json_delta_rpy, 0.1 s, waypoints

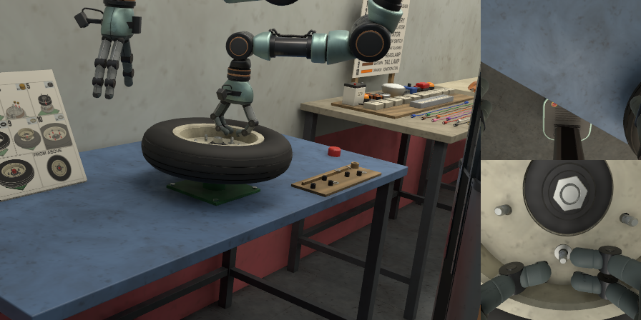R 462 -339 138, 0 0 -100, 93 -38 0, 15, tips 0 -17 129, 12 16 131, -12 16 131. L 638 91 314, 0 0 -100, 0 -100 0, 126, tips 0 75 145, 12 -74 147, -12 -74 147. Base. Camera 242 1267 528, 12 -96 -27, -99 -15 9

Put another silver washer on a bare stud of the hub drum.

{"right": {"position": {"x": -66.7, "y": -50.0, "z": 32.3}, "rotation": {"roll": 0.0, "pitch": 0.0, "yaw": 0.4}, "thumb": {"thumb_x": 0.0, "thumb_y": -0.2, "thumb_z": 0.1}, "index": {"index_x": 0.0, "index_y": 0.1, "index_z": -0.1}, "middle": {"middle_x": 0.0, "middle_y": 0.1, "middle_z": -0.1}}, "left": {"position": {"x": -0.5, "y": -0.1, "z": 0.3}, "rotation": {"roll": 0.0, "pitch": -0.1, "yaw": 0.0}}, "base": {"forward": 0.1, "left": -0.2, "turn_left": 0.0}}
